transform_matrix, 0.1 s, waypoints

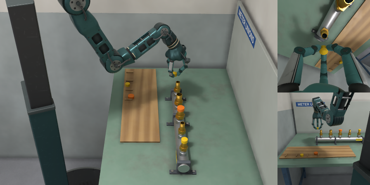R 533 6 994, 0 0 -100, -93 36 0, 18, tips 0 -18 151, 15 8 152, -15 9 152. Base. Camera -158 -1288 1960, 29 75 -60, 93 -36 0
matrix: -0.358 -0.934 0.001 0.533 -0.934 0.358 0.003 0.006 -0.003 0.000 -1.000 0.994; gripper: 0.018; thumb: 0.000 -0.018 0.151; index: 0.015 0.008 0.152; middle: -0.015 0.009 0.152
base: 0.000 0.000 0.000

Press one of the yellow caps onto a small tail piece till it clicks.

matrix: -0.370 -0.929 0.002 0.535 -0.929 0.370 0.002 -0.028 -0.002 -0.001 -1.000 0.995; gripper: 0.004; thumb: 0.000 0.003 0.140; index: -0.012 -0.007 0.133; middle: 0.010 -0.006 0.134
base: 0.001 0.000 -0.001
